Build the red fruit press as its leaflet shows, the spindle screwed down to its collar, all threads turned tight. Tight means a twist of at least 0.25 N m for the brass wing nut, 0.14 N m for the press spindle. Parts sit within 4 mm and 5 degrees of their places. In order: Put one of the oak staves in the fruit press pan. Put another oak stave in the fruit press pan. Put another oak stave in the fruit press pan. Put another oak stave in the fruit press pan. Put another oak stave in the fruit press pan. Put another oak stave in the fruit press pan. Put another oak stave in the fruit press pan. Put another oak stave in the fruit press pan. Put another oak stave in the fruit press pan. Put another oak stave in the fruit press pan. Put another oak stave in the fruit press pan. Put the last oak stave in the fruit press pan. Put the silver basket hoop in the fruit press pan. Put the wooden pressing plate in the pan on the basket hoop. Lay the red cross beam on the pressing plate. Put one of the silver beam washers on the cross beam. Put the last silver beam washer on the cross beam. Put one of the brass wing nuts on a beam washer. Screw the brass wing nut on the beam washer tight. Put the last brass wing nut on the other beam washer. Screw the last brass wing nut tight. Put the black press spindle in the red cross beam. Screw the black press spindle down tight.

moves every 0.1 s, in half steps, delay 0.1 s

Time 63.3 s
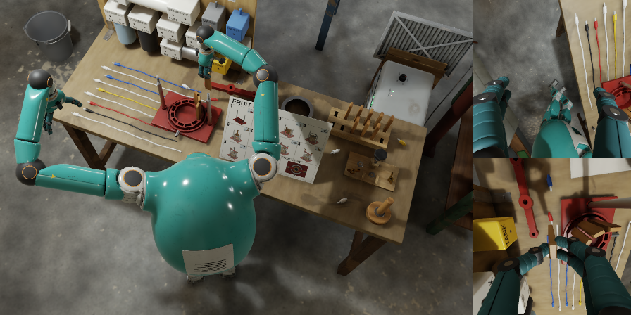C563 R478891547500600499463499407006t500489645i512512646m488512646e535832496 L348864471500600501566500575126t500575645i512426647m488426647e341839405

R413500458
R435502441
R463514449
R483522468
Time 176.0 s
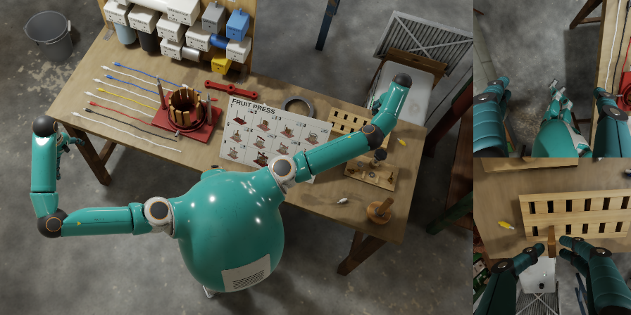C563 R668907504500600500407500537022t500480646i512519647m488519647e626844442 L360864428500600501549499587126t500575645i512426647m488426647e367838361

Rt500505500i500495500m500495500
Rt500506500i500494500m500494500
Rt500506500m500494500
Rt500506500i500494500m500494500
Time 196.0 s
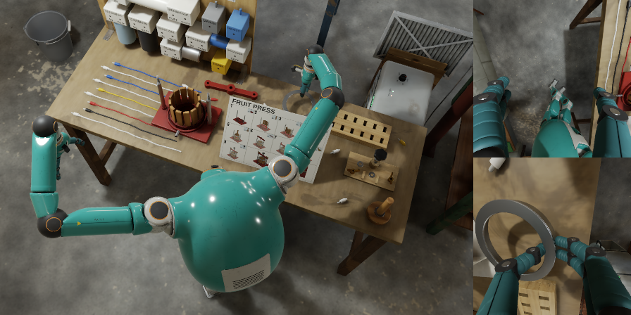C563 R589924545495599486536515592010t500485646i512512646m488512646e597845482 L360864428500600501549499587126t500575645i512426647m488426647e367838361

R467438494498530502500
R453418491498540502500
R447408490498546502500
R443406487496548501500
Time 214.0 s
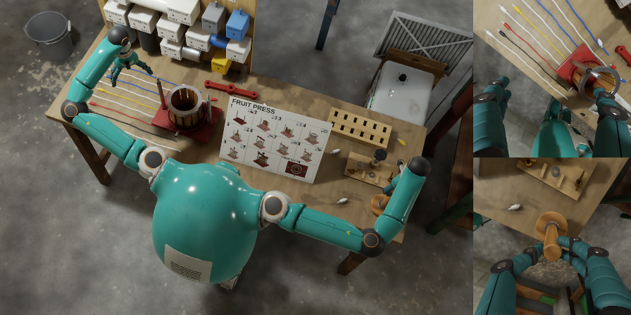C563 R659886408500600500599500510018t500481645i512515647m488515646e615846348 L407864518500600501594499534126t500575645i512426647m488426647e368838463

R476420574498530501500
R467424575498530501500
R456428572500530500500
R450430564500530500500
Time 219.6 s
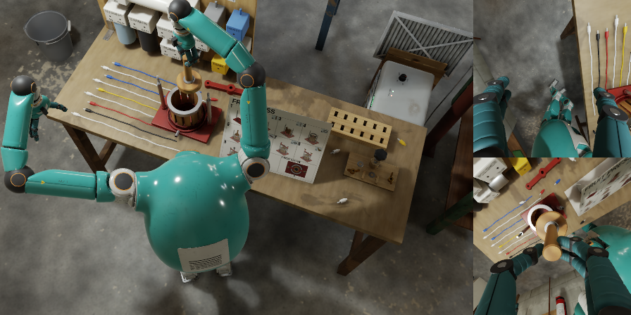C563 R465822510500600500564500423018t500481645i512515647m488515646e519792469 L336864465500600501560499580126t500575645i512426647m488426647e334838397

hold
hold
hold
R494518508
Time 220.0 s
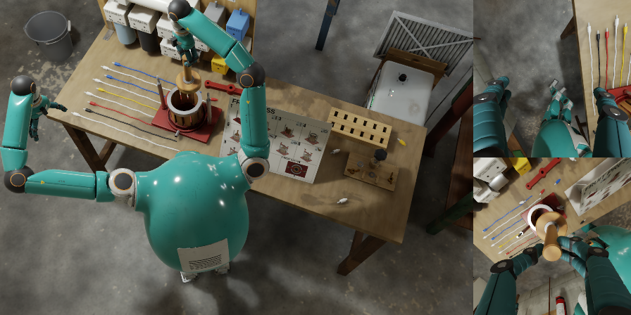C563 R464822510500600500564500423018t500481645i512515647m488515646e519792469 L336864465500600501560499580126t500575645i512426647m488426647e334838397

R487542519
R480564531
R476576537
R474582539
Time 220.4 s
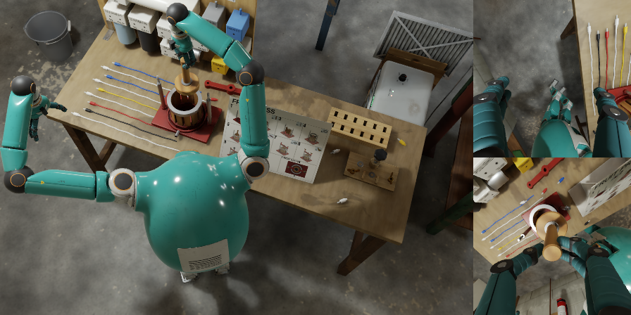C563 R460835516500600500564500423018t500481645i512515647m488515646e518796474 L336864465500600501560499580126t500575645i512426647m488426647e334838397

R474584537500502500500e485524527
R483582525e493518522
R489578513e505516518
R498562506e509512514
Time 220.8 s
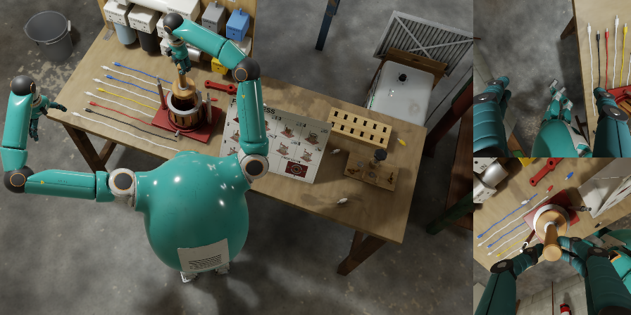C563 R456853522501600500563500423018t500481645i512515647m488515646e517800479 L336864465500600501560499580126t500575645i512426647m488426647e334837397

R500544502e508508508
R500518500e506502502
R500504500e502500500
R500496500500500502500
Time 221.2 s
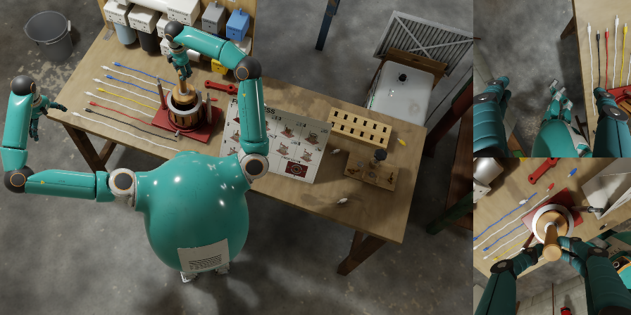C563 R456859522501600500563500422018t500481645i512515647m488515646e517801481 L336864465500600501560499580126t500575645i512426647m488426647e334837397

hold
R500500498
R496510494500500498500
R494520490498500496500
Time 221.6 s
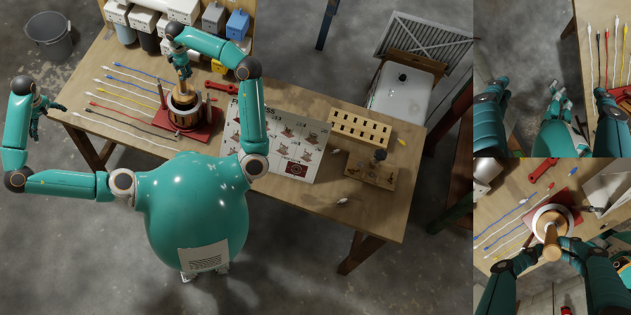C563 R456860522500600500563500422018t500481645i512515647m488515646e518801481 L336864465500600501560499580126t500575645i512426647m488426647e334837397

R496536492
R498546496
R500556498
R502560498
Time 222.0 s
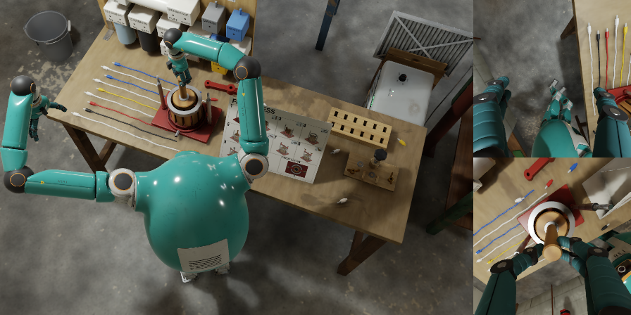C563 R455870521502600499563498422018t500481645i512515647m488515646e517804483 L336864465500600501560499580126t500575645i512426647m488426647e334837397

R502562498e499512512
R500562498e493514514
R500556500e495514512
R500548500e497514512
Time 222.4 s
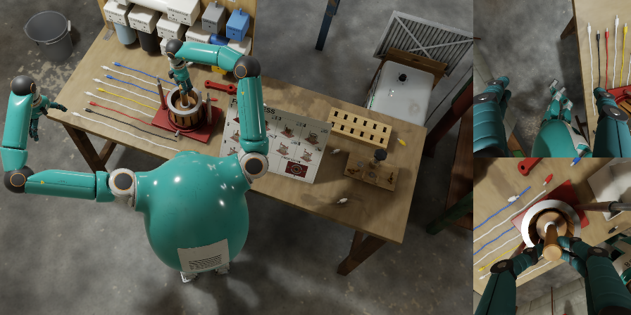C563 R455884521502600499563498422018t500481645i512515647m488515646e517807486 L336864465500600501560499580126t500575645i512426647m488426647e334838397

R502532498e496510510
R500514498e500504504
Re498502502
R500502500
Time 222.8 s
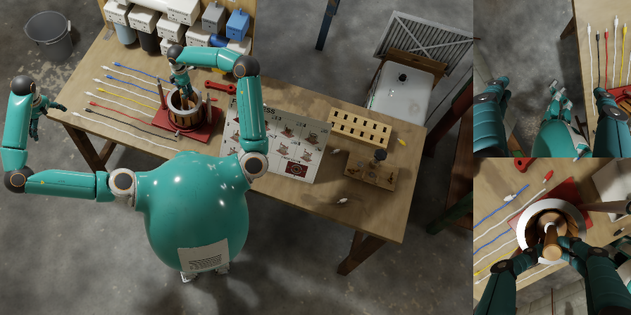C563 R455889521502600499563498423018t500481645i512515647m488515646e517808487 L336864465500600501560500580126t500575645i512426647m488426647e334838397

hold
hold
hold
hold
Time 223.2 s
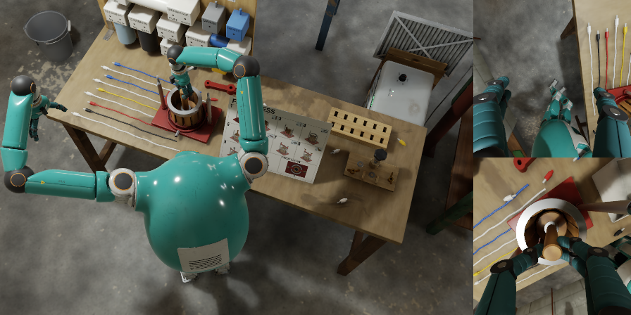C563 R455889521502600499563498423018t500481645i512515647m488515646e517808487 L336864465500600501560499580126t500575645i512426647m488426647e334838397

R500504500
R500512502
R500514502
R500514500
R500518498
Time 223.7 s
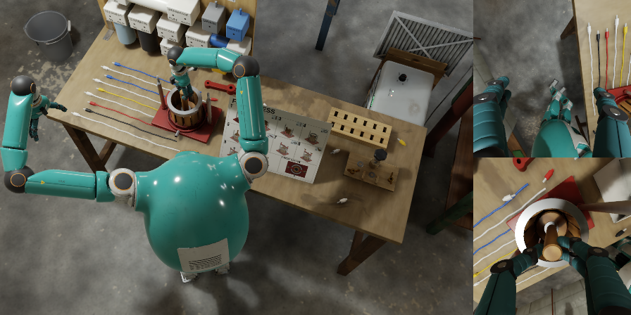C563 R455891521502600499563498423018t500481645i512515647m488515646e516809488 L336864465500600501560499580126t500575645i512426647m488426647e334838397

R500522498t500527488i500476488
R500522500
R500518500
R500510500
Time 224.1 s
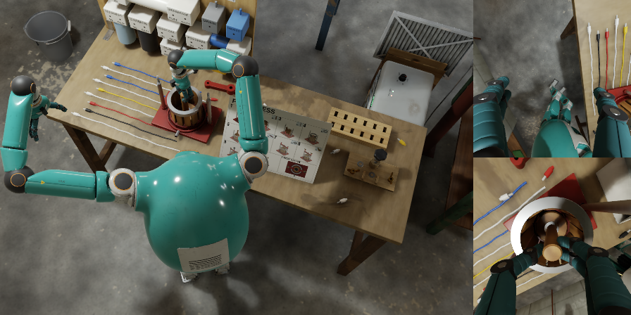C563 R455897521502600499563498423018t500481645i512515646m488515646e516811489 L336864465500600501560499580126t500575645i512426647m488426647e334838397

hold
hold
hold
R500504502t500514495i500487495m500488496
Rt500499500i500499500m500499500
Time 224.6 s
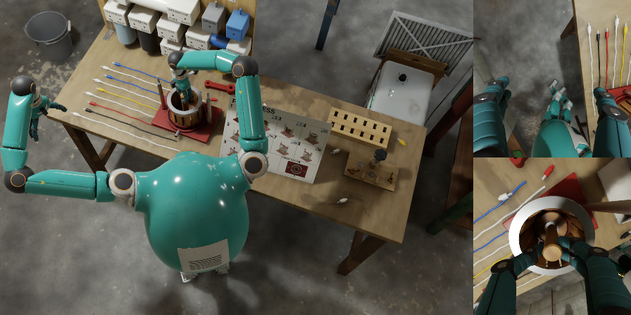C563 R455897521502600499563499423018t500481645i512516647m488516646e516811489 L336864465500600501560499580126t500575645i512426647m488426647e334838397

Rt500498500i500501500m500501500
Rt500497500i500502500m500502500
Rt500497500i500503500m500503500
R500502500t500492500i500510500m500509500
Ri500512499m500512499
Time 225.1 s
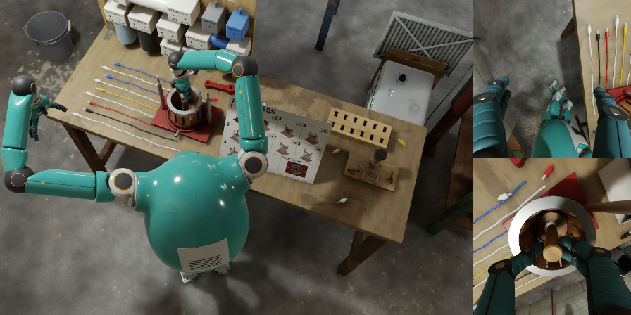C563 R455898521502600499563498423028t500476645i512521647m488520647e515811490 L336864465500600501560499580126t500575645i512426647m488426647e334838397

Rt500495500i500511499m500512499
Ri500504500m500505500
Rm500500501
R500488500i500498500
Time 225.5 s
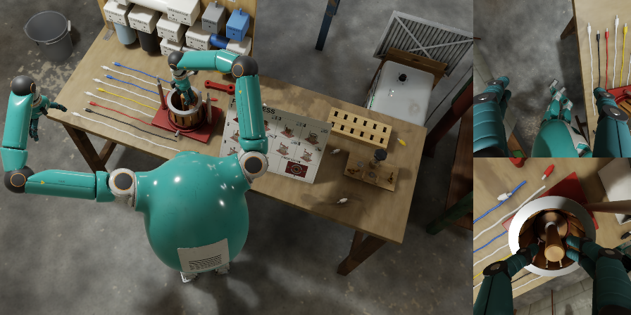C563 R455898521502600499563498423042t500471645i512530647m488530646e515811489 L336864465500600501560499580126t500575645i512426647m488426647e334838397

R500468500m500498500
R514456509500506502500t500491500i500508500m500509500e515480485
R537458522502518502500t500490500i500509500e535480486
R558476537506530502500e560498501
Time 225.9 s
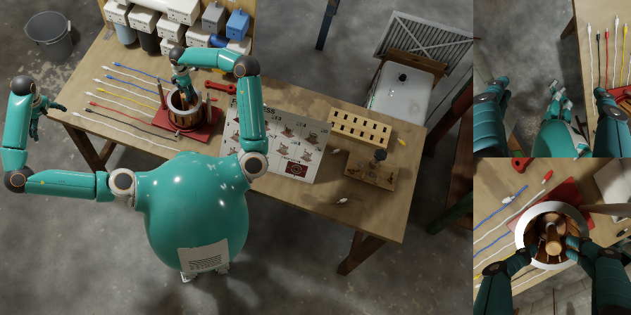C563 R457891522501600500560499420048t500467645i512532647m488532647e517809488 L336864465500600501560499580126t500575645i512426647m488426647e334838397

R576502548508538504500e570508507
R583526554508542504500t500505500i500495500m500495500e570518511
R581538554508542502500t500505500i500495500m500495500e563530517
R576550550510542502500t500505500i500495500m500495500e553532517
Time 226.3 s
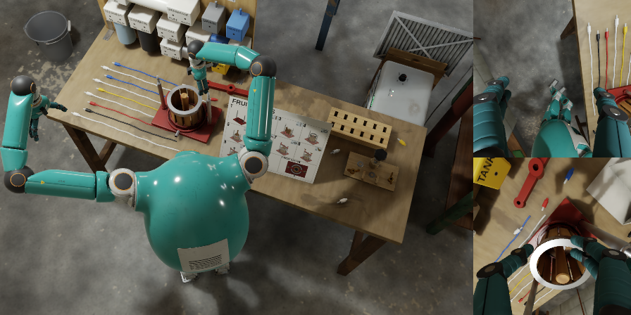C563 R476894535499600506531506405052t500465645i512534647m488534647e534812490 L336864465500600501560499580126t500575645i512426647m488426647e334838397

R570560547510542502500t500505500i500495500m500495500e549536516
R566566541510542500500t500505500i500495500m500495500e549544518
R566574535510542500500t500507499i500495499m500494499e541542516
R563574531510540500500t500504499i500497499m500497499e535538514
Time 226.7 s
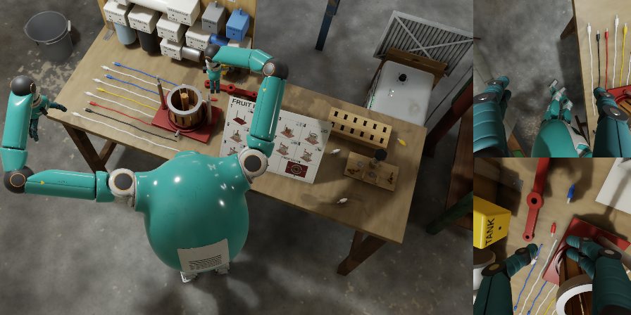C563 R490906543500599512503512401043t500469645i512529647m488530647e543819493 L336864465500600501560499580126t500575645i512426647m488426647e334837397

R557570529510538498500t500498500i500503500m500503500e527540513 Le498504502
R543562526508532498500t500491501i500509501m500509501
R527544525504522500500t500489501i500510501m500510501
R513528519502512500500e497522512
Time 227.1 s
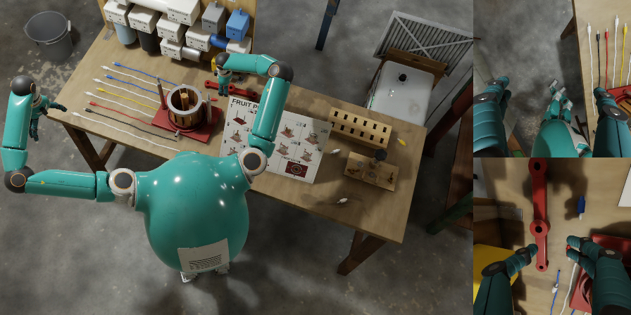C563 R501921550504598518476518405052t500465646i512534647m488534647e548828497 L336863465500600501560499580126t500575645i512426647m488426647e334838397

R506512508i500504500e502514506
hold
R500500500
hold
R504504506
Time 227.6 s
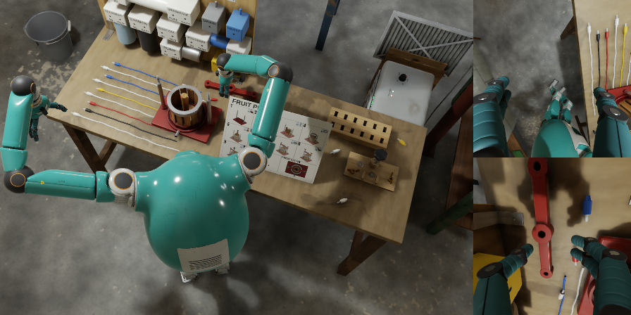C563 R502923552505598518474519405059t500461646i512538647m488537647e548830497 L336864465500600501560499580126t500575645i512426647m488426647e334838397

R511514517500502500500
R517522523
R517524523500502500500
R511526519
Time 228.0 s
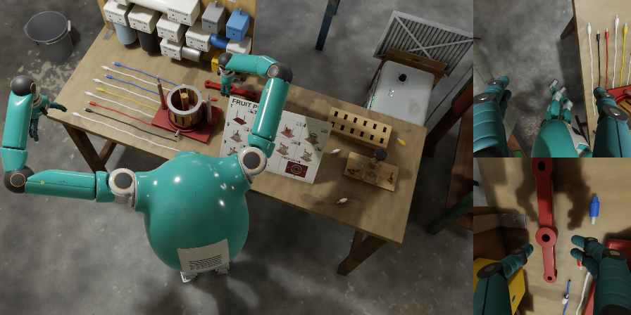C563 R504926555505598518473519406059t500461646i512538647m488537647e548832499 L336864465500600501560499580126t500575645i512426647m488426647e334838397

R505530512
R502532504
R502530502
R502520502
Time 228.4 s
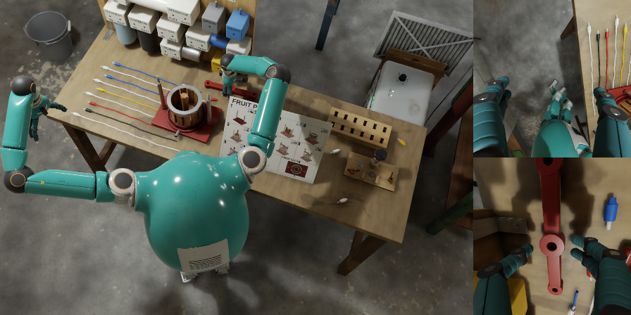C563 R506933557505598518473519406059t500461646i512538647m488537647e547837501 L336864465500600501560499580126t500575645i512426647m488426647e334838397

R500508500500502500500
R500502500
hold
R500500500t500505500i500495500m500495500
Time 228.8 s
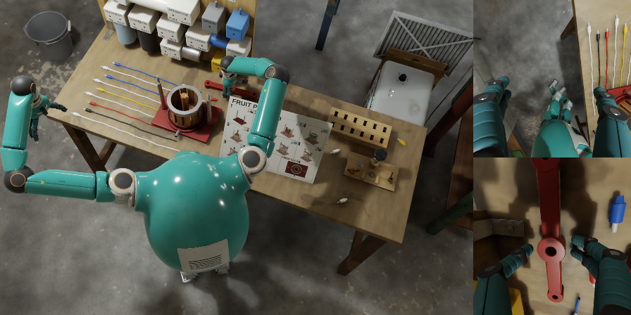C563 R506935558505598518472519406059t500461646i512538647m488537647e547838501 L336864465500600501560499580126t500575645i512426647m488426647e334838397

hold
Rt500505500i500495500m500495500
Rt500505500i500495500m500494500
Rt500505500i500495500m500494500
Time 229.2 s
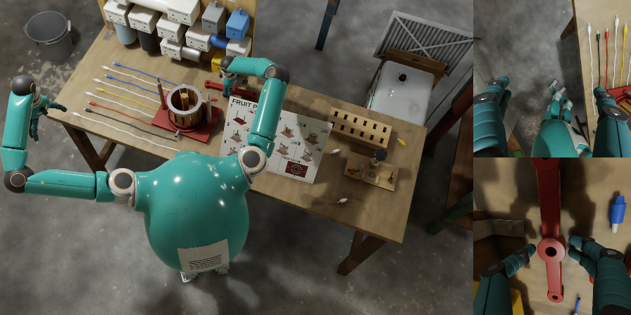C563 R506935558505598518472519406050t500466646i512533647m488533647e547838501 L336864465500600501560499580126t500575645i512426647m488426647e334838397

Rt500506500i500495500m500494500
Rt500506500i500495500m500494500
Rt500506500i500494500m500494500
Rt500501500i500494500m500494500
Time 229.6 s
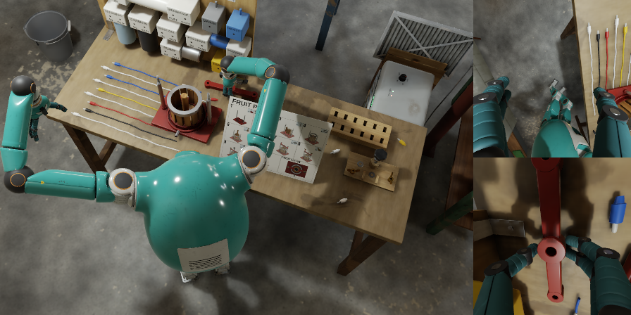C563 R506935558505598518472519406038t500472646i512527647m488526647e547838501 L336864465500600501560499580126t500575645i512426647m488426647e334838397

Ri500498499m500499499
Rt500513496i500492498m500490497
Rt500525491i500484495m500482494
Rt500533486i500478492m500476491
Ri500478492m500476491
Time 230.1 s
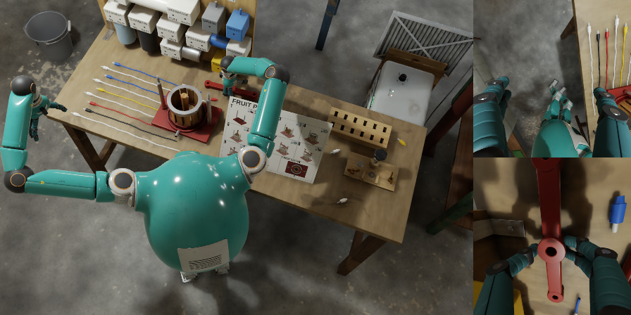C563 R506935558505598518472519406034t500474645i512525646m488525647e547838501 L336864465500600501560499580126t500575645i512426647m488426647e334838397

Ri500477492m500475491
Rm500476491
hold
hold
R496482490
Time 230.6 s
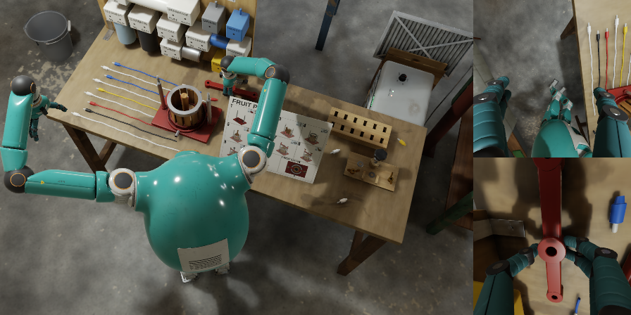C563 R506935558505598518472518406034t500474645i512525646m488524647e547838501 L336864465500600501560499580126t500575645i512426647m488426647e334838397

R493464480
R489448475
R485438473
R475418469
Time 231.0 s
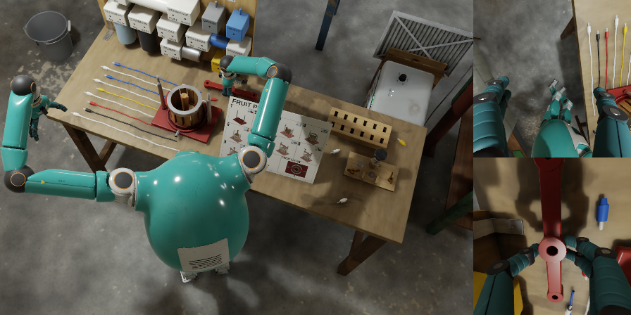C563 R505930554505598518472519406033t500475645i512525647m488524647e548834499 L336863465500600501560499580126t500575645i512426647m488426647e334838397

R466404466e497444474
R453404472
R445408479498502498500
R438406489498504500500
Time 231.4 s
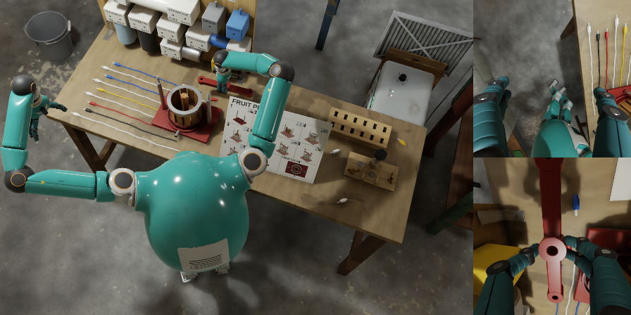C563 R497909547505598518471519406033t500475645i512526647m488524647e546822494 L336864465500600501560500580126t500575645i512426647m488426647e334838397

R436408493498504500500
R438408493498504500500
R440406491498502500500
R441408481498502500500
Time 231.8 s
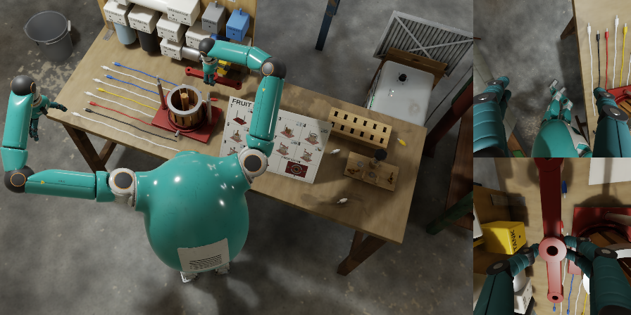C563 R485892545506598516469517407033t500475645i512526647m488524647e539817493 L336864465500600501560500580126t500575645i512426647m488426647e334838397

R439414469498504500500e453466482
R436424457498504500500e451466480
R435432447498504500500e453468478
R437440443e457472478
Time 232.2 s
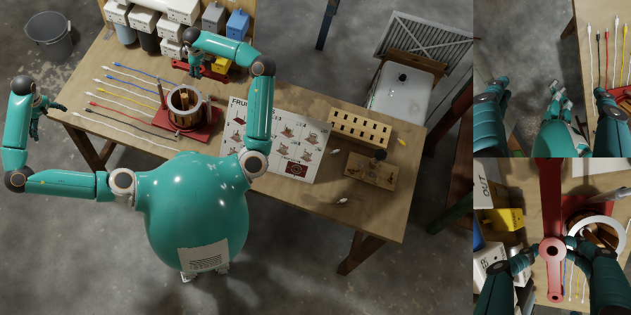C563 R471875539506599515467516407033t500475645i512525647m488524647e529810489 L336864465500600501560500580126t500575645i512426647m488426647e334838397

R443446445498502502500e461476480
R456466458e467482484
R471486473500502500500t500529487i500476491
R487496487
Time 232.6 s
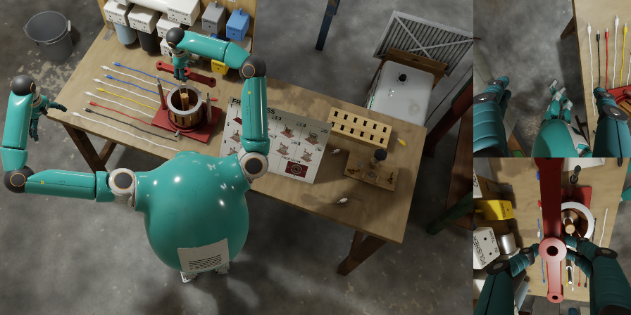C563 R459864528505599513465514407033t500475645i512526647m488524647e521805485 L336863465500600501560499580126t500575645i512426647m488426647e334838397

hold
hold
R502494498
R500496496
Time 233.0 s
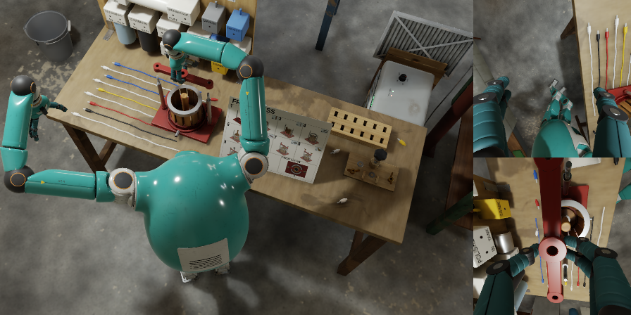C563 R457865526506599513464514408033t500475645i512525647m488524647e520805484 L336864465500600501560500580126t500575645i512426647m488426647e334838397

R497500486498500500500
R495506474496500502500
R495508472
R497506480
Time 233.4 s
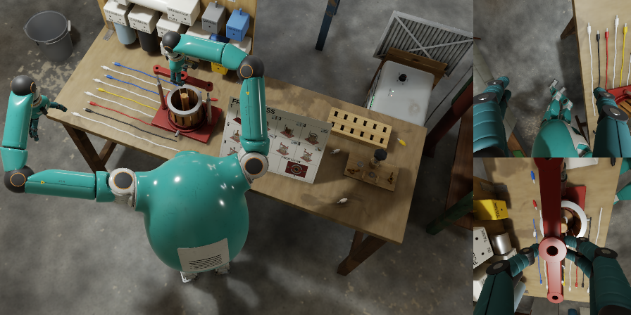C563 R456866523505599512464513407033t500475645i512525647m488524647e520804484 L336864465500600501560499580126t500575645i512426647m488426647e334838397

R499506488
R498508496
R500508500498502500500
R500506498
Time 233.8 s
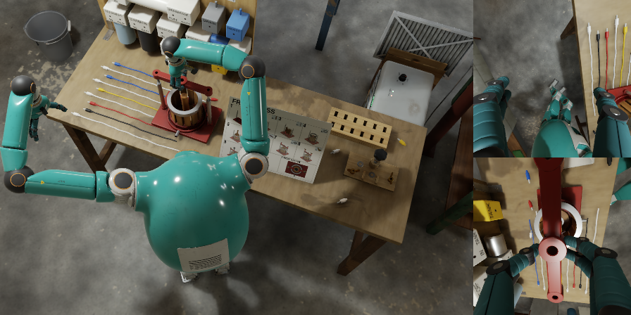C563 R456869521505599511464512407033t500475645i512525647m488524647e521805484 L336864465500600501560499580126t500575645i512426647m488426647e334838397

R500500498500500500500
R500496498
hold
hold
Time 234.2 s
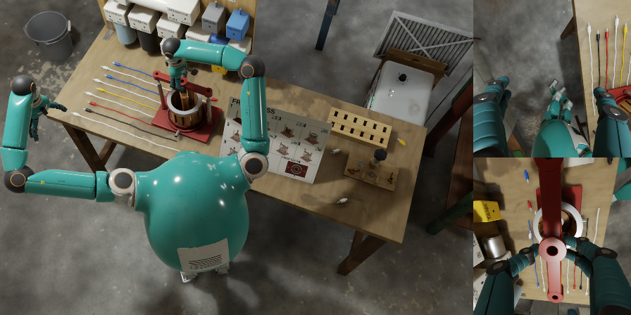C563 R456870521505599511464512407033t500475645i512525647m488524647e521805484 L336864465500600501560499580126t500575645i512426647m488426647e334838397

hold
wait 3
R502508498
R502524496
R502534498
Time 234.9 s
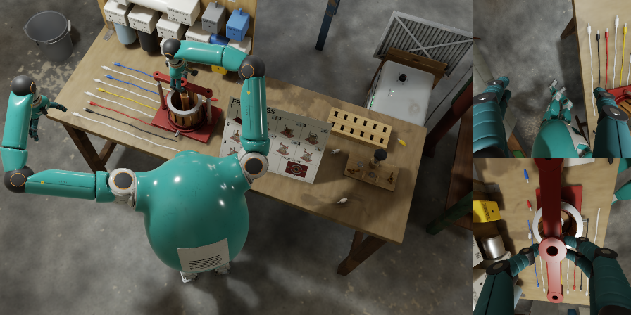C563 R456872521505599511464512408033t500475645i512525647m488524647e521805485 L336864465500600501560499580126t500575645i512426647m488426647e334838397

R502534498
R502526496
R502516496
R502508498
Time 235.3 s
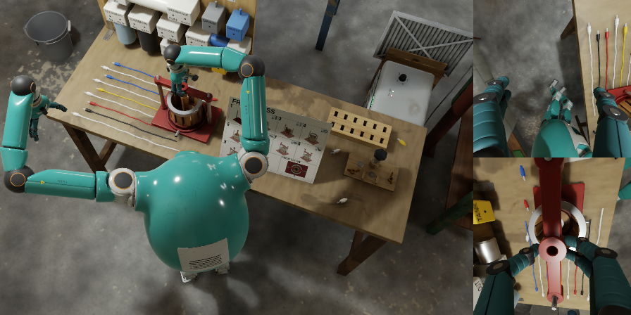C563 R456880521504599511464512408033t500475645i512525647m488524647e521807487 L336864465500600501560500580126t500575645i512426647m488426647e334838397

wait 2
R502502498t500522492i500481494m500481494
Rt500508498i500493498m500493498
Rt500499500i500501500m500501500
Rt500498500i500502500m500502500
Rt500497500i500503500m500503500
Rt500497500i500504500m500504500
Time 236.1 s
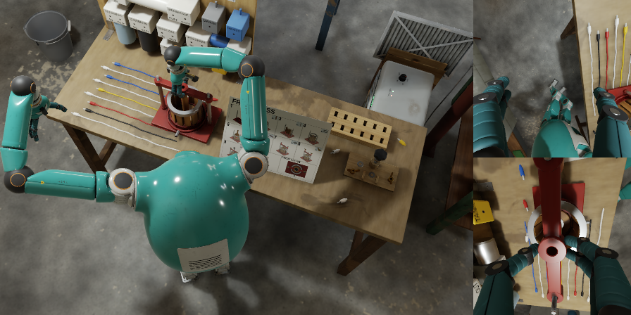C563 R456881520505599511464512408038t500472645i512527647m488527647e521808487 L336864465500600501560500580126t500575645i512426647m488426647e334838397

Rt500489500i500510500m500511500
Rt500491500
Ri500506500m500507500
hold
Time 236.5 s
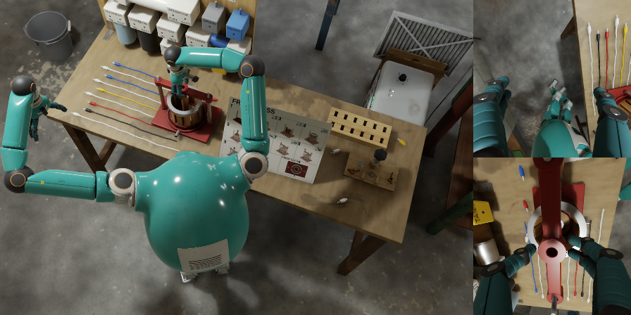C563 R456881520505599511464512407053t500464646i512535647m488534647e521808487 L336864465500600501560500580126t500575645i512426647m488426647e334838397

R500496500
R500476500
R500454500
R498440500
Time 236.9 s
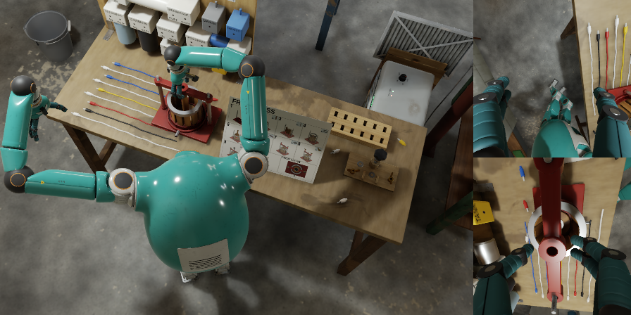C563 R456878520505599511464512407058t500462645i512536647m488537647e521806486 L336864465500600501560500580126t500575645i512426647m488426647e334838397

R498434500
R500440500
R500452500
R500472500
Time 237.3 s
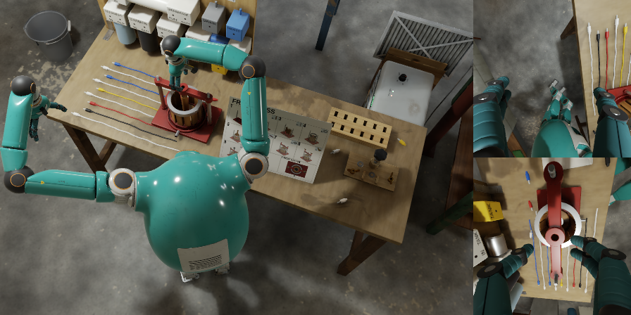C563 R456866520505599511464512407058t500462645i512536647m488537647e521804484 L336864465500600501560499580126t500575645i512426647m488426647e334838397

R500490500 L500500500
hold
hold
B501501495
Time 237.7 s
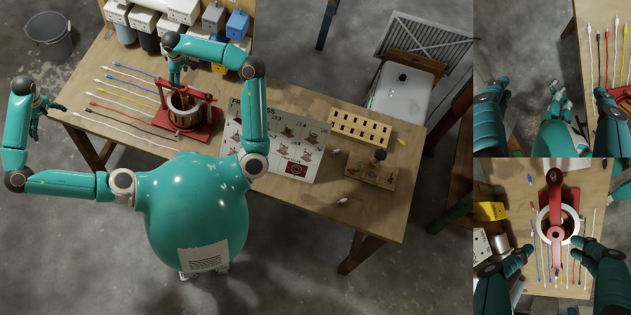C563 R456862520505599511464512407058t500462645i512536647m488537647e521803483 L336864465500600501560499580126t500575645i512426647m488426647e334838397

B504504480
B508508463
B511510454
B511509457
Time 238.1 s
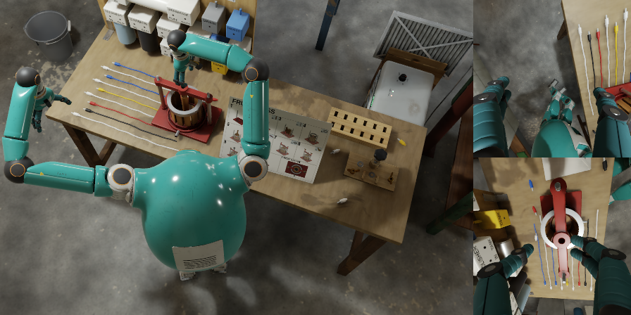C563 R464862523506599510455512411058t500462645i512536647m488537647e525803480 L339864479500600501568499574126t500575645i512426647m488426647e330838413

B508506470
B503502487
hold
hold
